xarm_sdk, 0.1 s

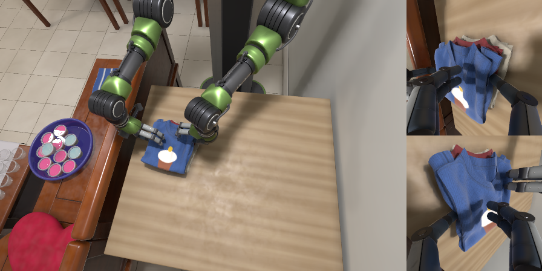R 525 -214 837, 6 60 -80, 9 79 60, 50, tips 0 -36 146, 12 30 147, -12 31 147. L 492 -95 837, -8 -60 -80, 9 79 -60, 50, tips 0 36 146, 12 -31 146, -12 -30 147. Camera 754 80 1559, -35 -15 -92, -20 98 -9
right.set_servo_cartesian([525.3, -213.9, 836.8, 142.8, -0.3, 173.6])
right.set_gripper_position(334)
right.move_thumb(0.0, -36.1, 145.8)
right.move_index(11.5, 30.4, 146.7)
right.move_middle(-11.5, 30.8, 146.7)
left.set_servo_cartesian([492.1, -95.4, 837.2, -142.9, -0.7, 173.0])
left.set_gripper_position(334)
left.move_thumb(0.0, 36.2, 145.5)
left.move_index(11.5, -30.6, 146.4)
left.move_middle(-11.5, -30.5, 146.7)

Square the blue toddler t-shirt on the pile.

right.set_servo_cartesian([524.6, -210.8, 835.8, 142.1, -0.4, 173.6])
right.set_gripper_position(268)
right.move_thumb(0.0, -26.1, 144.7)
right.move_index(11.5, 30.1, 146.1)
right.move_middle(-11.5, 30.4, 146.1)
left.set_servo_cartesian([492.5, -98.8, 836.6, -142.1, -0.5, 172.9])
left.set_gripper_position(270)
left.move_thumb(0.0, 26.2, 144.5)
left.move_index(11.5, -30.2, 146.4)
left.move_middle(-11.5, -30.6, 146.7)
